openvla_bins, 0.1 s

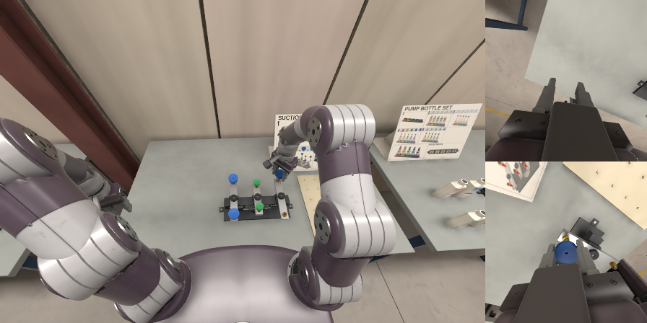R 160 56 761, 0 63 77, 70 55 -45, 40. L -430 171 625, 0 63 78, 94 -27 21, 40. Base. Camera 784, 0 -63 -78

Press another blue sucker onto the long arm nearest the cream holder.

128 128 128 128 128 128 81 128 128 128 128 128 128 109 128 128 128
